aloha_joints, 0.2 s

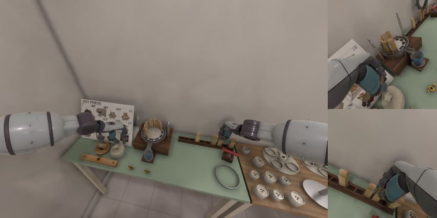R joints 97 63 -112 106 36 -41 83, 702 -331 110, 5 13 -99, 99 -14 3, 3, tips 21 44 153, 34 66 155, 9 68 154. L joints 90 75 -102 115 59 -33 25, 594 337 132, 0 0 -100, -88 47 0, 19, tips 22 -39 153, 34 -78 155, 9 -78 154. Torso joints 536. Base. Head 6 38. Camera 155 9 746, 78 8 -62, 11 -99 0
[1.578, 1.311, -1.788, 2.008, 1.035, -0.583, 0.444, 0.16, 0.022, -0.039, 0.153, 0.034, -0.078, 0.155, 0.009, -0.078, 0.154, 1.690, 1.100, -1.953, 1.842, 0.630, -0.716, 1.453, 0.02, 0.021, 0.044, 0.153, 0.034, 0.066, 0.155, 0.009, 0.068, 0.154, 0.536, 0.000, 0.000, 0.000, 0.106, 0.667]

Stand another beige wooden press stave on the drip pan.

[1.582, 1.314, -1.786, 2.011, 1.036, -0.585, 0.443, 0.16, 0.022, -0.039, 0.153, 0.034, -0.079, 0.155, 0.009, -0.078, 0.154, 1.760, 1.122, -1.966, 1.880, 0.692, -0.746, 1.412, 0.00, 0.023, 0.065, 0.145, 0.032, 0.055, 0.151, 0.008, 0.059, 0.149, 0.535, 0.000, 0.000, 0.000, 0.106, 0.668]
